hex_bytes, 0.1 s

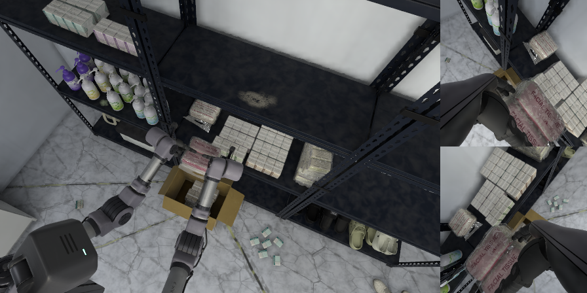R 1 1131 460, -73 47 49, 55 83 4, 96, tips 15 -12 123, 25 99 126, 5 107 126, -11 40 66, -27 37 59. L -108 1135 510, 80 59 -14, 47 -75 -46, 96, tips 15 12 123, 25 -101 126, 5 -105 125, -11 -40 66, -27 -38 59. Base. Camera 2152, 3 91 42, 100 -3 0

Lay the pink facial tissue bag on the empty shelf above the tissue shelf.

88072577A80380C7EF1C380080080080080080080080080080080080080080080087E8CC76C80A8118171C5800800800800800800800800800800800800800800800800800800
